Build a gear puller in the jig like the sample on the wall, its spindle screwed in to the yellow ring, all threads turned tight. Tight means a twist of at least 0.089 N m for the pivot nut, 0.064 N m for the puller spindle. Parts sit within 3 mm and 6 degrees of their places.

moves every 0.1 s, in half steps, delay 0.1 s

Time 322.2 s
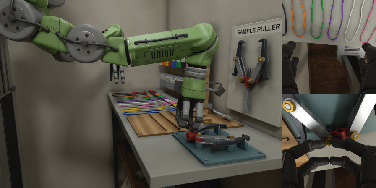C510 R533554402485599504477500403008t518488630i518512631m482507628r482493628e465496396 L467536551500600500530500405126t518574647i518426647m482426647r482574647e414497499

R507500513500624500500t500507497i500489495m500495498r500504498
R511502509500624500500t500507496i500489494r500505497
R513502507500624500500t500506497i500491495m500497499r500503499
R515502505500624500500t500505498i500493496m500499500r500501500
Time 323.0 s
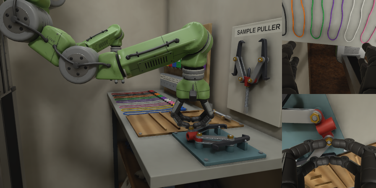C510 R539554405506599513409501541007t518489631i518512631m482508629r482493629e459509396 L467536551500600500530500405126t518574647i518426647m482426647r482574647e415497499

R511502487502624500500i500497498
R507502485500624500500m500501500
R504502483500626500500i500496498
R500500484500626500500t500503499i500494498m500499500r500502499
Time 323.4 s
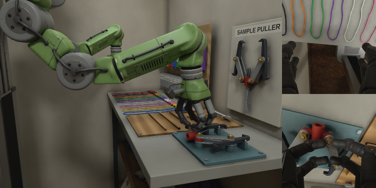C510 R541554402515599504473500596007t518489630i518513630m482509629r482492629e458512397 L467536551500600500530500405126t518574647i518426647m482426647r482574647e415497499

R496500482500624500500i500493497m500498499
R492502483500624500500t500504498m500497499
R490502485500624500500i500494497m500498499
R487502487500624500500t500503498m500499500
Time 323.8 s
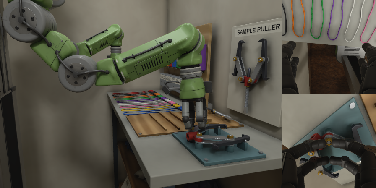C510 R540554399512599492558500581007t518489631i518512631m482507628r482493629e459513398 L467536551500600500530500405126t518574647i518426647m482426647r482574647e415497499

R485502489500624500500t500503499i500495498m500500501
R483502494500624500500r500499500
R482502496498624502500m500501500
R482502500498626502500i500496498
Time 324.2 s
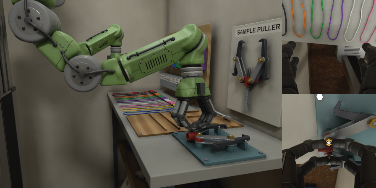C510 R537554397502599485600499507007t518489630i518512631m482507629r482492629e463513398 L467536551500600500530500405126t518574647i518426647m482426647r482574647e415497499

R482502504500626500500t500502499
R483502508500626500500
R487500509500616500500t500503499i500495498r500501500
R491500507500576502500m500499500
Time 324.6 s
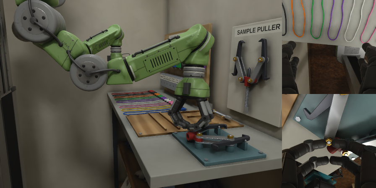C510 R534554398490599490569500427007t518489630i518512631m482508629r482492629e466512398 L467536551500600500530500405126t518574647i518426647m482426647r482574647e414497499

Ri500494497
hold
R498502498500500500500i500495498
hold
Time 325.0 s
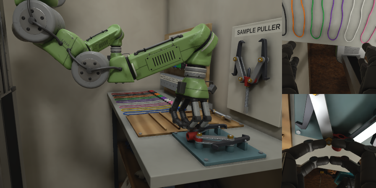C510 R533554399487599493550500413007t518489631i518512631m482508629r482493629e467510398 L467536551500600500530500405126t518574647i518426647m482426647r482574647e414497499

Ri500496498m500501500r500499500
Rt500502499i500497498
R498502498500496500500t500501500i500499500m500500499r500500499
R500500496500486500500t500499500i500501500m500500499r500500499
R503500492500446500500t500498500m500501500r500499500
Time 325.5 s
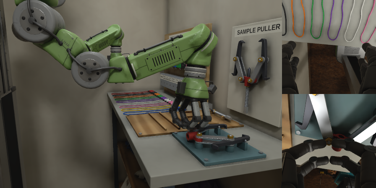C510 R533554399488599493551500414007t518489631i518512631m482508628r482492628e466511398 L467536551500600500530500405126t518574647i518426647m482426647r482574647e414497499

R507500489500404500500t500497500i500503500m500502501r500498501
R511500491500380500500t500497500i500503500m500503501r500497501
R513500493500374500500i500503500m500504501r500496501
R514500497500374500500i500501500m500505501r500495501
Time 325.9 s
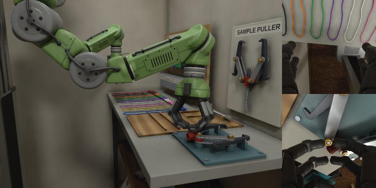C510 R535555397495599486594500465014t518485631i518515631m482510629r482490629e464511398 L467536551500600500530500405126t518574647i518426647m482426647r482574647e414497499

R516498498500374500500
R514498503500374500500r500497501
R515498507500374498500
R511498511500374498500m500501501
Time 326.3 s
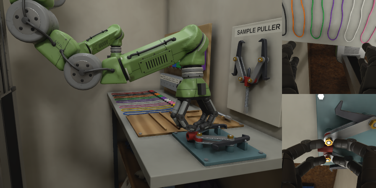C510 R539555398507599487586501552015t518484631i518516631m482514630r482485630e460512398 L467536551500600500530500405126t518574647i518426647m482426647r482574647e414497499

R509498513500376500500
R505500514500376500500
R502500516500374500500
R498498516502374500500
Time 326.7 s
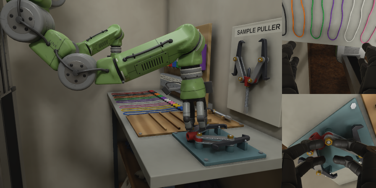C510 R541555401515599498513500599015t518484631i518516631m482515631r482485630e457511397 L467536551500600500530500405126t518574647i518426647m482426647r482574647e414497499

R493498515500374500500
R489500515500374500500
R487500513500374500500
R485498510502374500500
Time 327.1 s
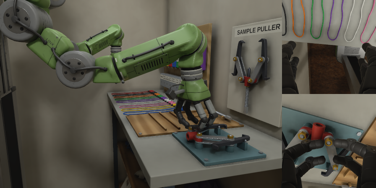C510 R540555404511599510431500572015t518484631i518516631m482515631r482485630e458509396 L467536551500600500530500405126t518574647i518426647m482426647r482574647e414497499

R482498506500374500500
R480498502500374500500
R480498500500374500500
R482498496502374500500
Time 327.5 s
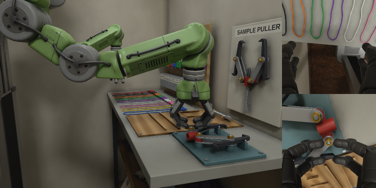C510 R536554406499599515400500492015t518484631i518516631m482515631r482485630e462504396 L467536551500600500530500405126t518574647i518426647m482426647r482574647e414497499

R483498492500374500500
R487498487500374500500
R489500487500374500500
R492500485502374500500
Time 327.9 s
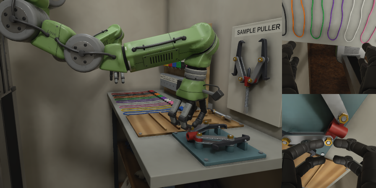C510 R533554404487599508444500417015t518484631i518516631m482515631r482485630e465497396 L467536551500600500530500405126t518574647i518426647m482426647r482574647e414497499

R494498482502374500500
R498498482500374498500
R500498484500382498500
R501498490500424500500
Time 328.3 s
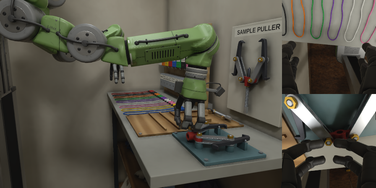C510 R533554400486599496530500405015t518484631i518516631m482515631r482485630e464492397 L467536551500600500530500405126t518574647i518426647m482426647r482574647e414497499

R500500496500470500500
hold
R498498498500500500500
R498498498
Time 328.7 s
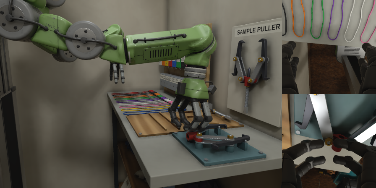C510 R533555399487599492551500414015t518484631i518516631m482515631r482485630e464492398 L467536551500600500530500405126t518574647i518426647m482426647r482574647e414497499

hold
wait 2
R498498500500502500500t500505500i500495500m500495500r500505500
R498498500500506500500t500505497i500492496m500492496r500507496
R498500500500512500500t500501500i500498500m500498500r500502500
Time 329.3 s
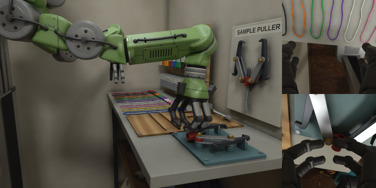C510 R533554399487599492550500414010t518487630i518513631m482513631r482487630e464492398 L467536551500600500530500405126t518574647i518426647m482426647r482574647e414497499

R496500502500526500500t501500500i500498499m500498499r500501500
R495500509500562500500t500503499i500495498m500496498r500504499
R495500513500598500500m500496498r500504498
R497500514500618500500t500504498i500494497m500496498r500504498
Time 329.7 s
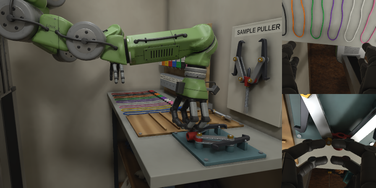C510 R533554401485599497521500402008t519488630i518512630m482508628r482491629e465494397 L467536551500600500530500405126t518574647i518426647m482426647r482574647e414497499

R502500516500622500500t500505498i500492497m500497499r500503499
R506500516500624500500m500496499r500504499
R507500513500624500500t500506497i500490495m500496498r500505498
R511500509500624500500i500489495m500495498
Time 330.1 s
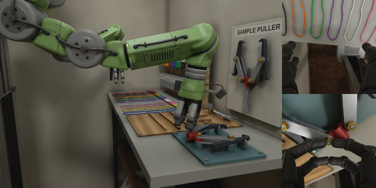C510 R534554404488599509439500421008t518488630i518512631m482506628r482493628e464500396 L467536551500600500530500405126t518574647i518426647m482426647r482574647e414497499

R513500507500622500500t500507497r500505498
R515500505500622500500t500506498i500491496m500496499r500503499
R514502501500624500500t500504498i500492496m500498499r500502499
R514502497500624500500t500503498i500494497m500499500r500501500
